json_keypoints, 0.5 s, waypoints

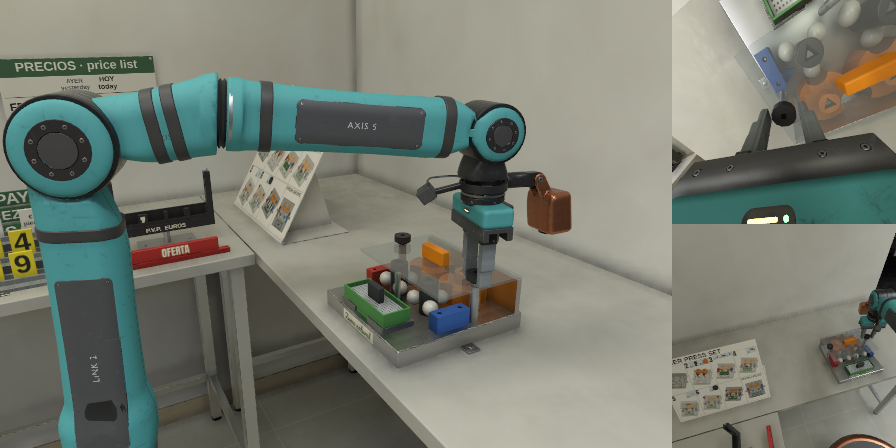R 616 71 114, 0 0 -100, -11 99 0, 38. Camera 341 -632 446, 7 94 -32, 100 -9 -3
{"arm": {"points": [615.9, 71.2, 234.3, 619.2, 42.3, 114.3, 612.7, 100.1, 114.3]}}

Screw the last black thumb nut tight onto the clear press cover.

{"arm": {"points": [616.0, 71.4, 234.7, 644.4, 64.1, 114.8, 588.1, 78.8, 114.6]}}
